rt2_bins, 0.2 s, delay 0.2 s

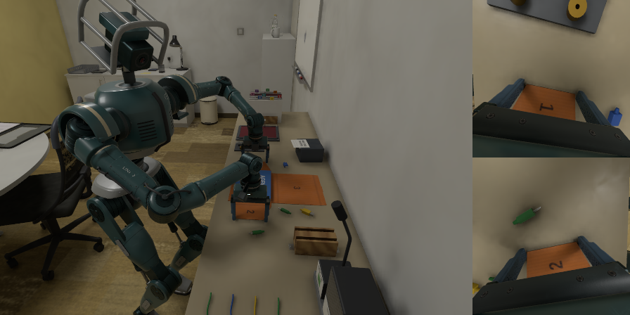R 470 4 793, 3 -8 -100, -94 -33 0, 102. L 328 405 793, -3 8 -100, 94 34 0, 102. Base. Camera 762 -697 1435, -39 79 -47, 90 43 -2

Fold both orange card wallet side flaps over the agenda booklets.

0 128 127 134 128 128 128 30 128 128 134 128 128 128 33 128 128 128
